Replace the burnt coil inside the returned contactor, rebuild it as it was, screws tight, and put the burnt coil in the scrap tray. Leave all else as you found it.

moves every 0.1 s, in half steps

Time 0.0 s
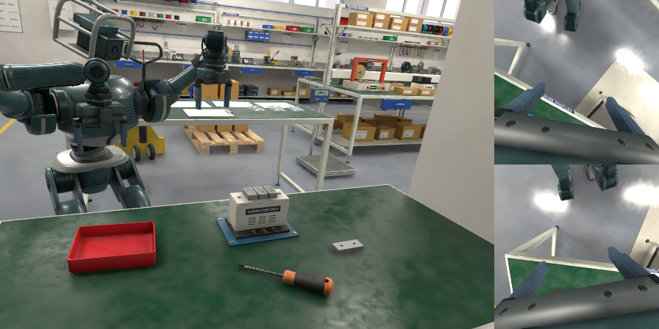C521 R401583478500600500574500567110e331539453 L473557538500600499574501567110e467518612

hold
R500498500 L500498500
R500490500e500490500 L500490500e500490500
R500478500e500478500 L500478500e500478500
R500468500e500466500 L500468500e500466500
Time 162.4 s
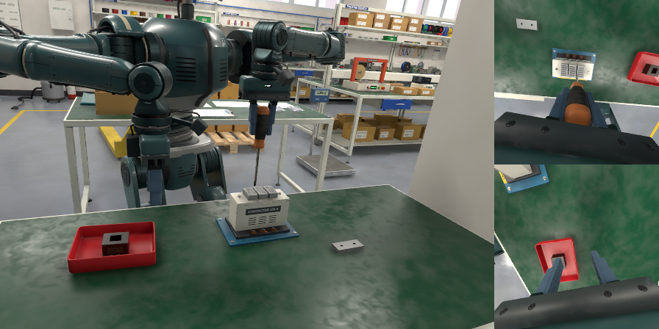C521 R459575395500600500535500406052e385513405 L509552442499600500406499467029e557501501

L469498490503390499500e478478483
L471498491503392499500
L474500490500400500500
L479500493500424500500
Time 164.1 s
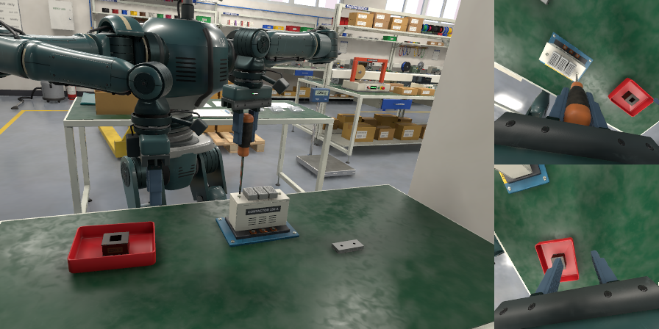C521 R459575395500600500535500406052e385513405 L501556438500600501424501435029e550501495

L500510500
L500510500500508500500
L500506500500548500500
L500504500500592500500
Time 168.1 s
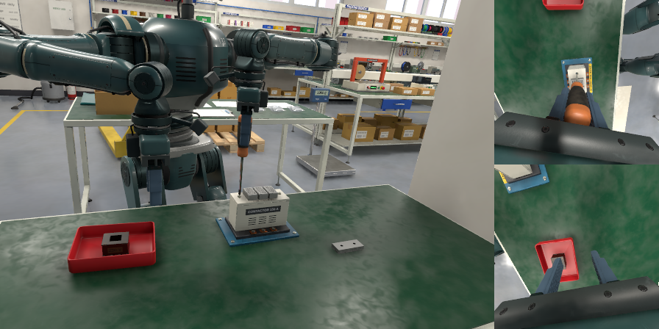C521 R459575395500600500535500406052e385513405 L501557438500600499485501599029e551506495

L500498500500382500500
L500498500500382500500
L500500500502382501500
L500500500502382501500
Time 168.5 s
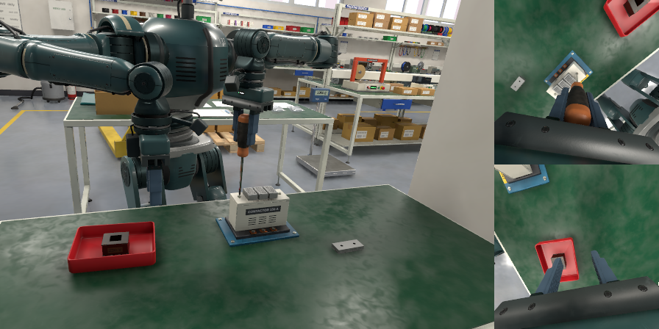C521 R459575395500600500535500406052e385513405 L501557438500600500420500560029e551504495

L500500500501382498500
L500500500501382498500
L500500500500384500500e497482501
L500498500500382500500
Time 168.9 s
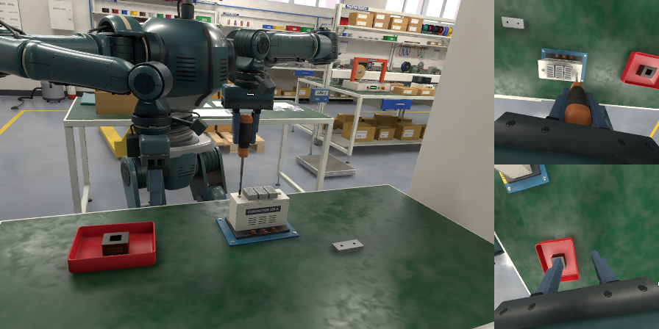C521 R459575395500600500535500406052e385513405 L501557438500600500403500477029e550501495

L500498500500382500500
L499500502500384500500
L500504500501392498500
L500506500501432498500
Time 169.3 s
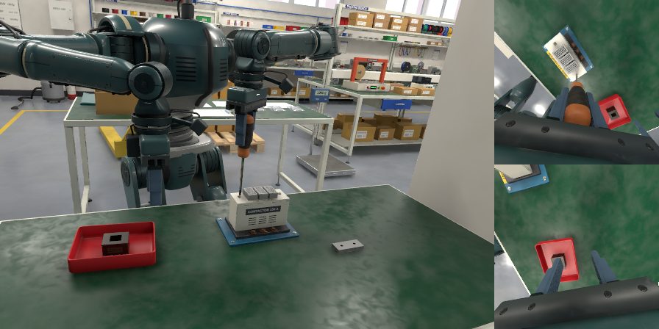C521 R459575395500600500535500406052e385513405 L501557438500600500459500409029e550499495

L500508500500482500500
L500508500500544500500
L502504501500594500500
L502504501500616500500
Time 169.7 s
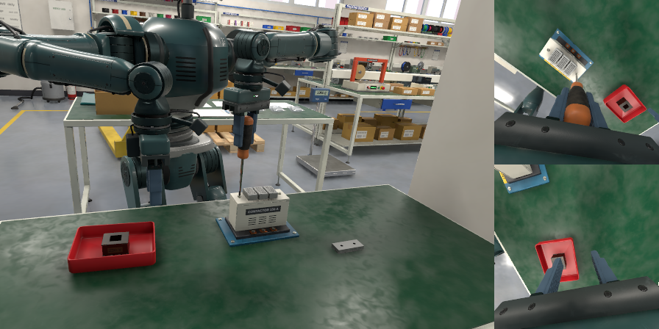C521 R459575395500600500535500406052e385513405 L501558438499600500434500425029e550500495

L500504500500618500500
L500504500500620500500
L500504500500620500500
L502504501500620500500
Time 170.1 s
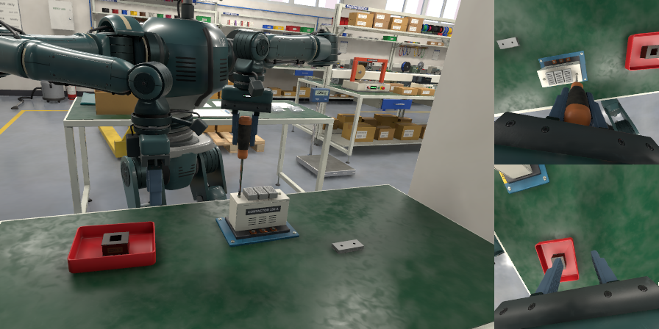C521 R459575395500600500535500406052e385513405 L501558438500600500400500503029e550503495

L502504501500620500500
L500504500500620500500
L500504500500618500500
L500504500500618500500
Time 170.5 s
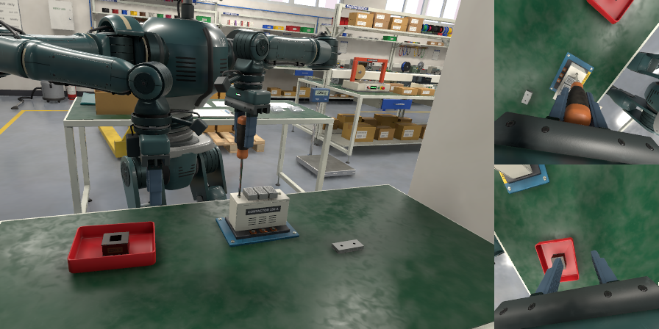C521 R459575395500600500535500406052e385513405 L501558438500600500448500585029e551505495

L500504500500620500500
L500504500500622500500
L500504500500620500500
L502504501500618500500
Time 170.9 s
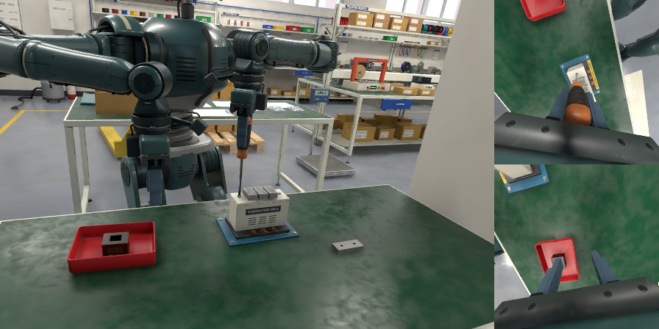C521 R459575395500600500535500406052e385513405 L501558438500600499534501594029e551507494

L502504501500620500500
L500504500500620500500
L501504498500620500500
L501504498502620501500
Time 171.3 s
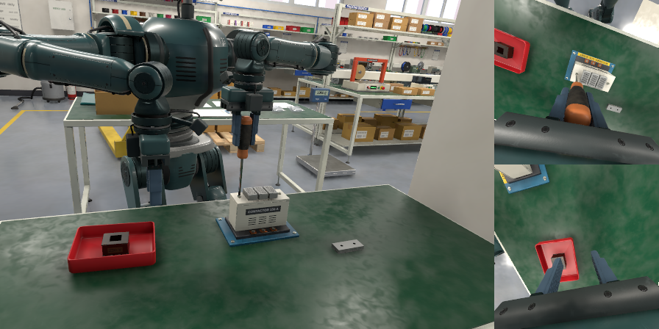C521 R459575395500600500535500406052e385513405 L501558438499600500594501533029e551509494

L500504500500618500500
L500504500500620500500
L500502500500610500500
L500498500500566500500
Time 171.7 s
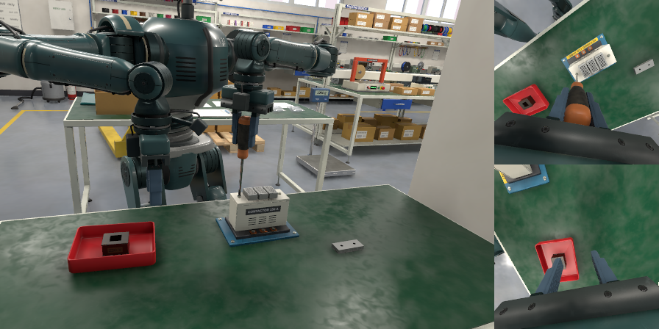C521 R459575395500600500535500406052e385513405 L501558438499600500592501460029e551510494

L500492500500512500500
L500490500500452500500
L500494500500406500500
L500500500500388500500
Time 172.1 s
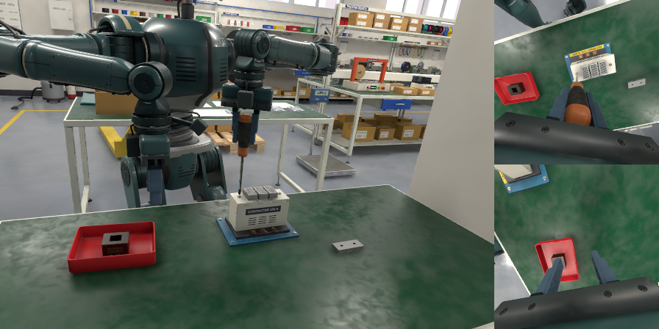C521 R459575395500600500535500406052e385513405 L501557438499600500600501498029e551509494

L500500500500384500500
L500500500500384500500
L500500500500382500500e499484502
L502500501500382500500
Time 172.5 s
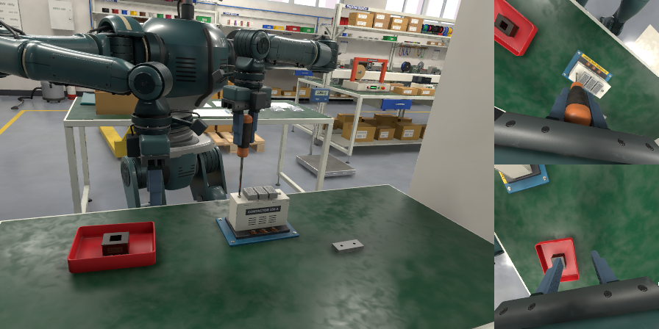C521 R459575395500600500535500406052e385514405 L501557438500600499566501575029e551507495

L500498500500382500500
L500498500500384500500
L500500500500384500500
L500500500500384500500
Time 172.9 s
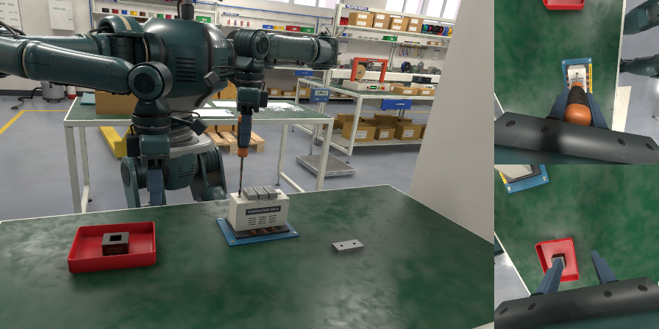C521 R459575395500600500535500406052e385514405 L501557438500600499484501599029e551505495

L500500500500384500500
L500500500500382500500
L500500500500384500500
L500498500502384501500
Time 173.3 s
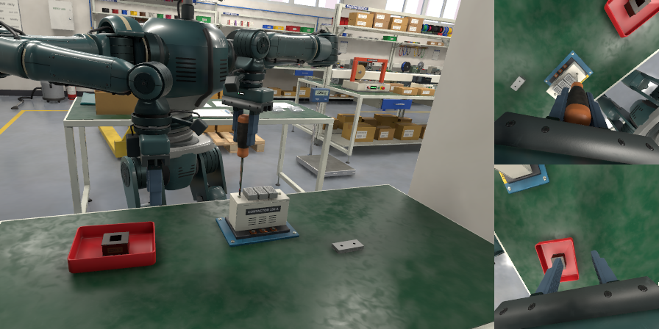C521 R459575395500600500535500406052e385514405 L501557438500600500414500551029e551503495

L500498500502384501500
L500500500501382498500
L500500500501382498500
L500500500500384500500
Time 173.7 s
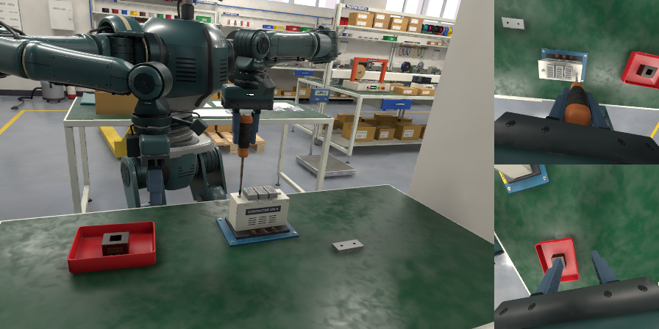C521 R459575395500600500535500406052e385514405 L501557438500600500406500467029e550501495

L500500500500382500500
L499500502501382498500
L500502500501392498500
L500506500500432500500
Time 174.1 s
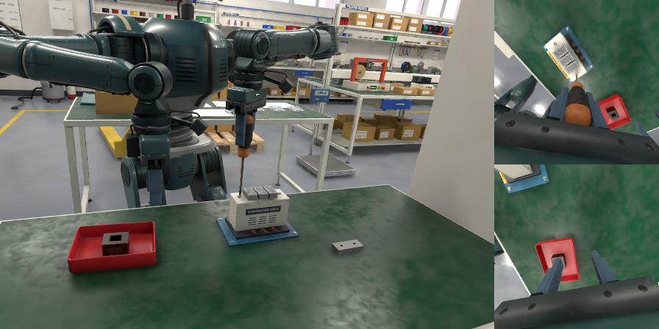C521 R459575395500600500535500406052e385514405 L501557438500600501460500409029e549498495

L500510500500484500500
L500508500500544500500
L500504500500594500500
L502504501500614500500
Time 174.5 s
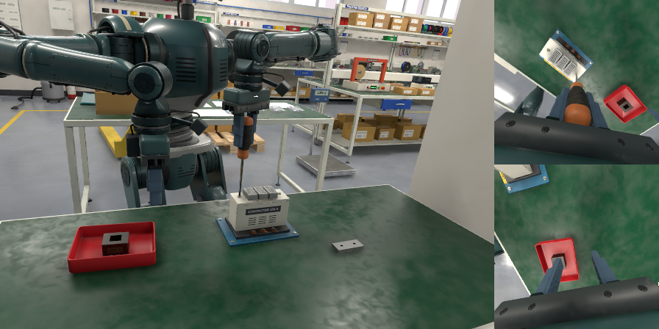C521 R459575395500600500535500406052e385514405 L501558438500600500426500433029e550499495

L502504501500618500500
L502504501500620500500e504508501
L500504500500614500500
L500504500500570500500
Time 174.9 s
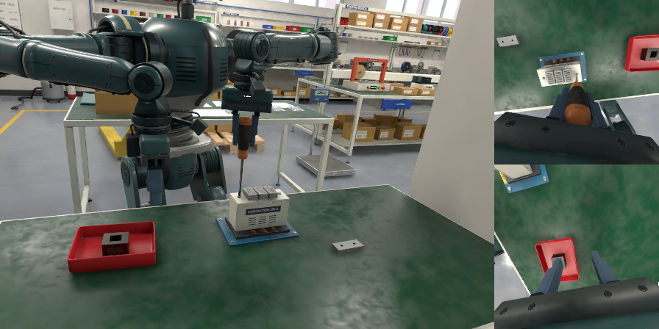C521 R459575395500600500535500406052e385513405 L501558438500600500400500507029e550501495

L500504500500528500500
hold
hold
L500504500500550500500
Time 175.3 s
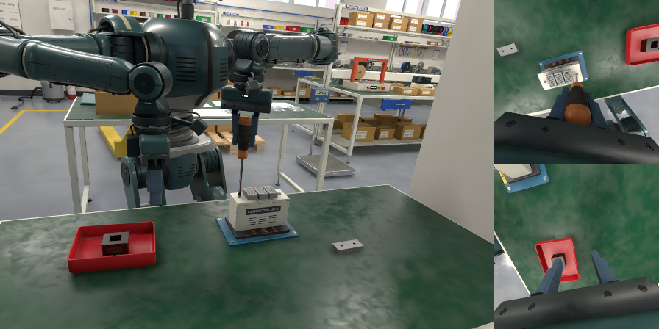C521 R459575395500600500535500406052e385513405 L501558438500600500401500517029e550502495

L500504500500600500500
L500504500500618500500
L500504500500620500500
L502504501500618500500
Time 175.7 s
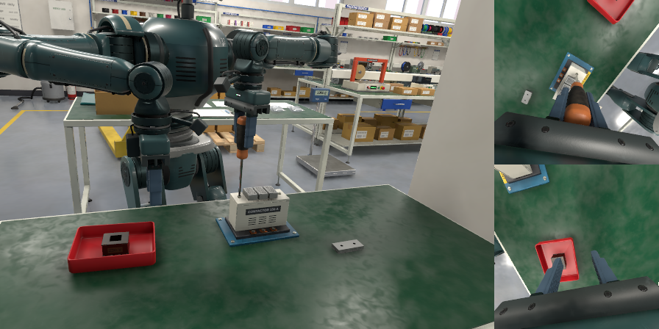C521 R459575395500600500535500406052e385513405 L501558438500600500448500585029e551504495

L502504501500620500500
L500504500500622500500
L501504498500620500500
L501504498500620500500
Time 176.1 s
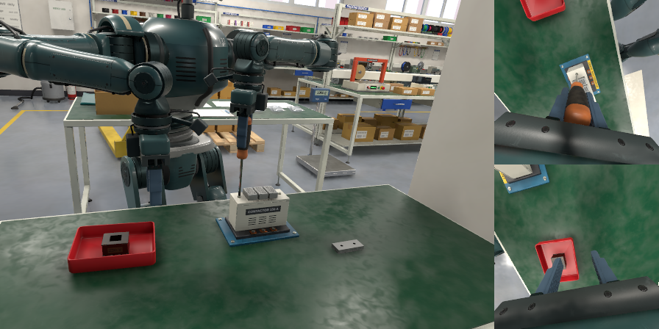C521 R459575395500600500535500406052e385513405 L501558438500600500533500594029e551506494

L500504500500620500500
L500504500500620500500
L500504500499620502500
L500504500499620502500
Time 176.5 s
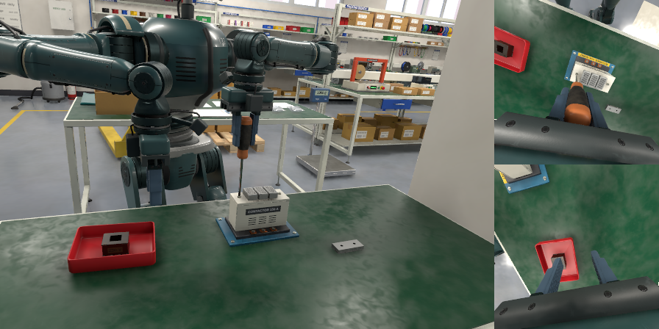C521 R459575395500600500535500406052e385513405 L501558438499600500594501534029e551508494

L500504500500622500500
L500504500500620500500
L500502500500610500500
L500498500500568500500
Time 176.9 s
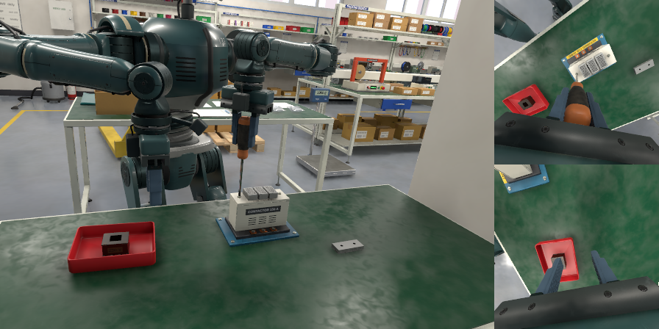C521 R459575395500600500535500406052e385513405 L501558438499600500589501455029e551509494

L500492500500512500500
L500490500500452500500
L500494500500406500500
L500500500500386500500
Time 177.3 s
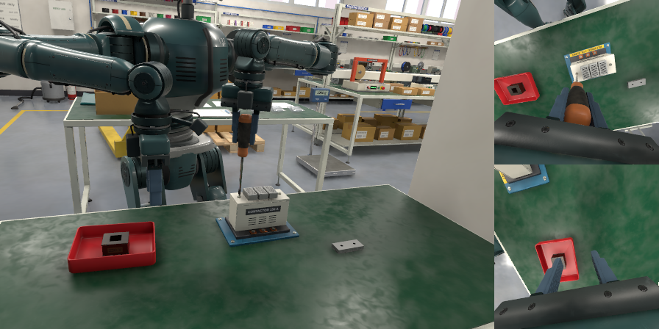C521 R459575395500600500535500406052e385513405 L501557438499600500600501497029e551509494

L500500500500384500500
L502500501500382500500
L502500501500382500500e498486499
L500500500500382500500
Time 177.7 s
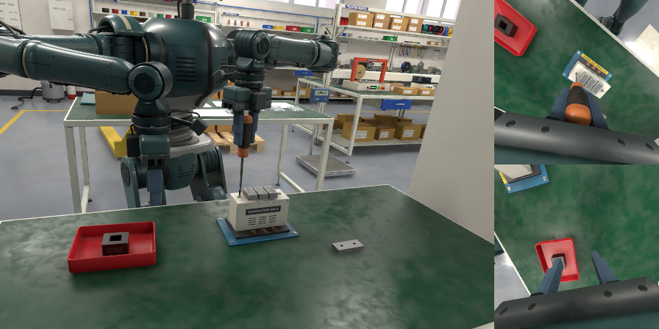C521 R459575395500600500535500406052e385513405 L501557438499600499566501575029e551507495

L500498500500382500500
L500500500500382500500
L500500500500382500500
L500498500500382500500
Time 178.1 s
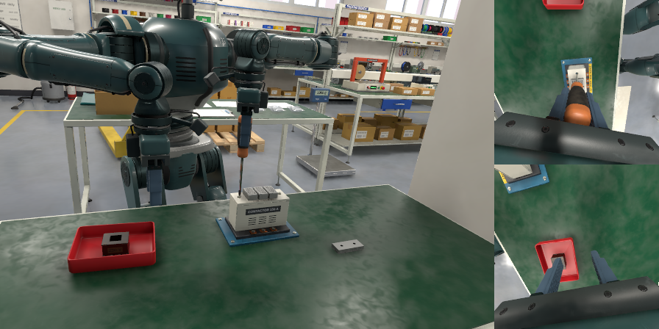C521 R459575395500600500535500406052e385513405 L501557438500600499484501599029e551505495

L500498500500382500500
L500500500500382500500
L500500500500382500500
L500500500500384500500e497484501
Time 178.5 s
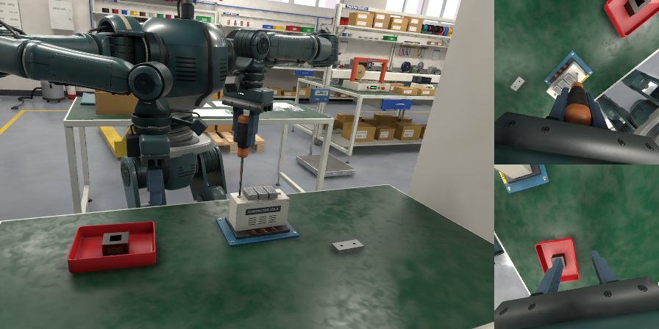C521 R459575395500600500535500406052e385513405 L501557438500600500414500551029e551503495

L500500500502382501500
L500500500502382501500
L500498500501384498500
L500498500501382498500
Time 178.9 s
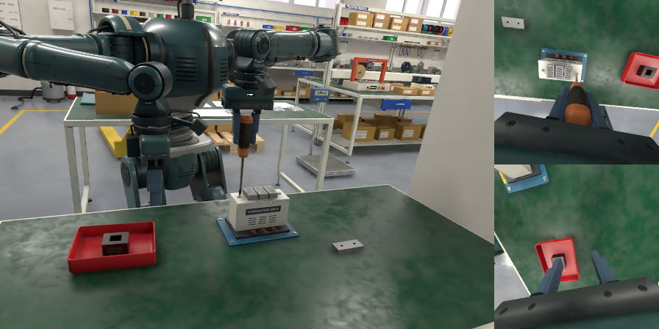C521 R459575395500600500535500406052e385513405 L501557438500600500406500466029e550500495

L500500500500384500500
L500500500500382500500
L499502502500390500500e494480500
L499508502500432500500
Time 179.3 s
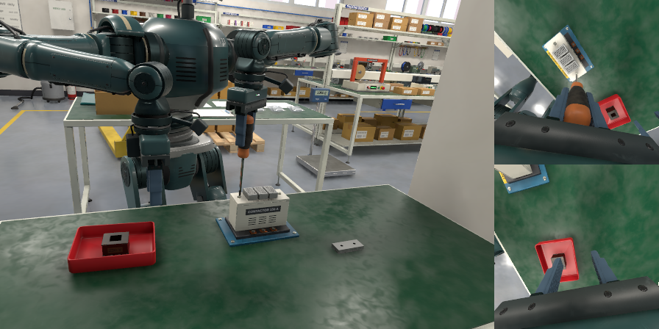C521 R459575395500600500535500406052e385513405 L501557438499600500460500409029e549496495

L500510500500484500500
L500506500502544501500
L500504500500594500500
L500504500500616500500
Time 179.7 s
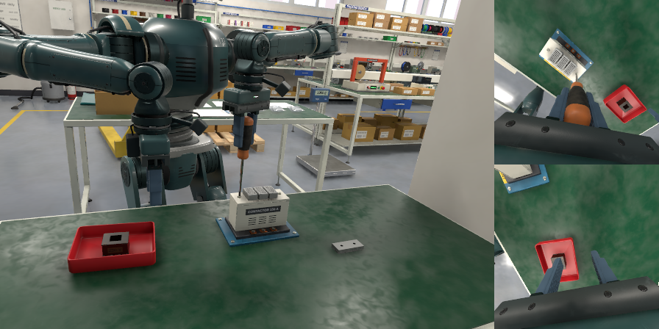C521 R459575395500600500535500406052e385513405 L501558438500600500426500432029e550498495

L500504500500620500500
L500504500500620500500
L500504500500618500500
L502504501500618500500
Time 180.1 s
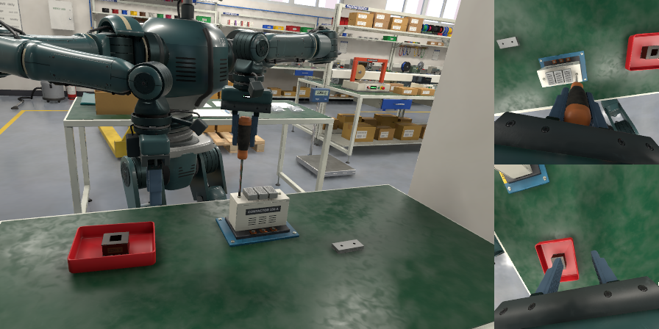C521 R459575395500600500535500406052e385513405 L501558438500600500401500514029e550501495

L502504501500620500500
L502504501500622500500
L503504499500620500500
L501504498500620500500
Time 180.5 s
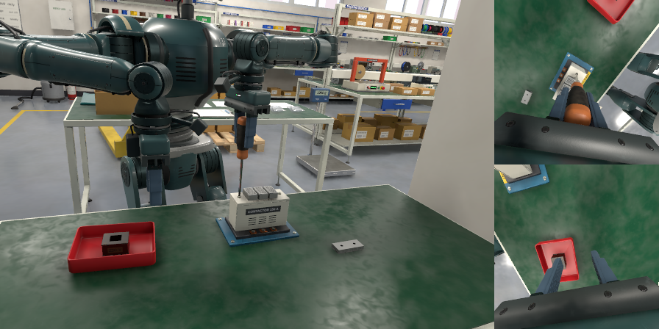C521 R459575395500600500535500406052e385513405 L501558438500600500448500585029e551504495

L500504500500620500500
L500504500500620500500
L502504501499620502500
L502504501499620502500
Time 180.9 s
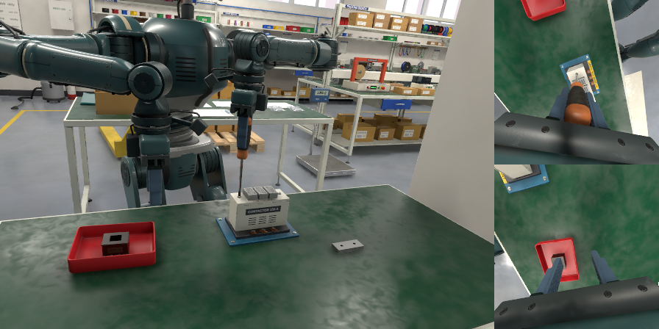C521 R459575395500600500535500406052e385513405 L501558438499600499534501594029e551506495

L500504500500622500500
L500504500500620500500
L500504500500622500500
L500504500500620500500
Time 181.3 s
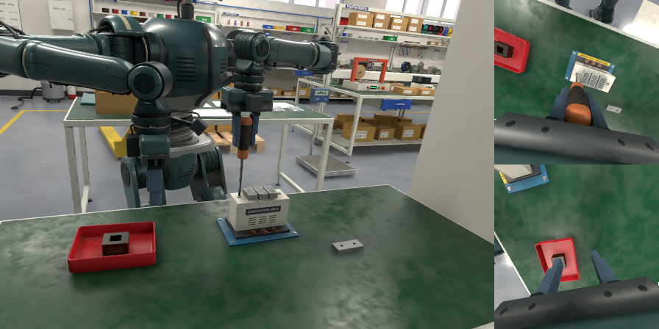C521 R459575395500600500535500406052e385513405 L501558438499600499594501534029e551508495

L500504500500620500500
L500504500500622500500
L500502500502610501500
L500498500502566501500
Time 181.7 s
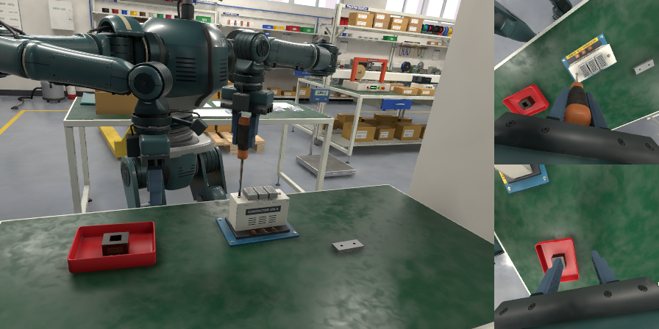C521 R459575395500600500535500406052e385513405 L501558438499600500589501455029e551509494

L500492500500512500500
L500490500500452500500
L500494500500406500500
L500500500500386500500e501488503
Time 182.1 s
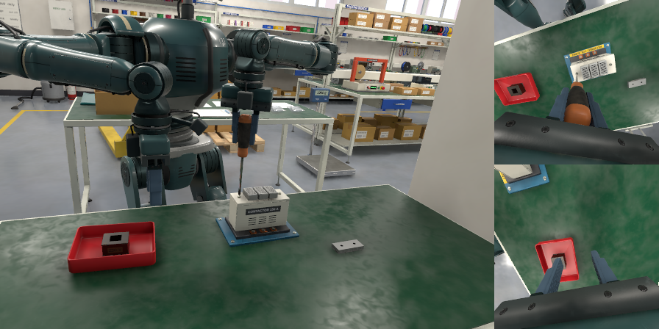C521 R459575395500600500535500406052e385513405 L501557438499600500600501497029e551508494

L502500501500382500500
L502498501500384500500
L500500500500384500500
L500500500500382500500
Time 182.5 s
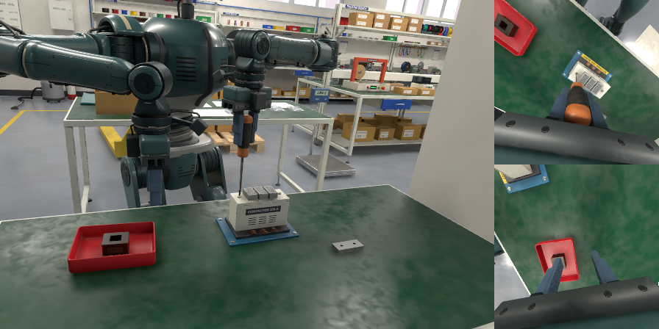C521 R459575395500600500535500406052e385513405 L501557438499600500566501575029e551506495

L500500500500382500500
L500500500500384500500
L500500500500382500500
L500498500500382500500e497482501
